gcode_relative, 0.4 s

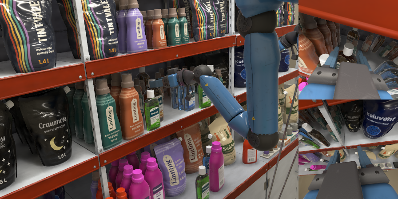R 546 -209 569, 72 35 -60, 44 -90 0, 57. L 479 412 542, 79 58 -21, 59 -80 0, 58. Base. Camera -627 782 810, 92 -27 -28, -31 -95 -8

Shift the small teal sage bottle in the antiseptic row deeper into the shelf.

T2 G91 G1 X13.9 Y-35.0 Z1.5 A-0.9 B0.8 C7.3 S53.6
